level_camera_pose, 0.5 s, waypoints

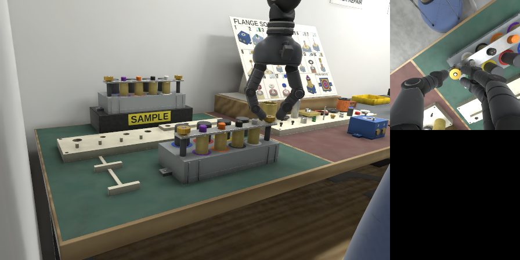R 192 143 675, 0 100 0, -100 0 7, 25, tips 0 -26 177, 15 22 178, -15 23 178. Base. Camera 268, 1 28 96, 100 -4 0
R548536419500600500400500507025t500500500i500500500m500500500 B500500500

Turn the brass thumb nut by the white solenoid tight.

R548536419500600500435500424026t500500499i500501500m500501500
